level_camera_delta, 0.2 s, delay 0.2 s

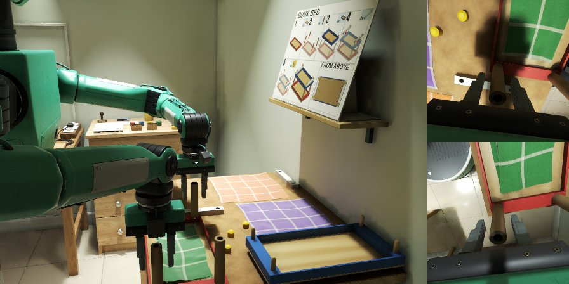R -113 418 622, -1 100 0, 98 1 22, 45. L -54 421 957, 0 100 0, -98 0 -22, 45. Base. Camera 518, 0 26 96, 100 0 0

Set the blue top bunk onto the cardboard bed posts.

R500487500500500500500 L500487500
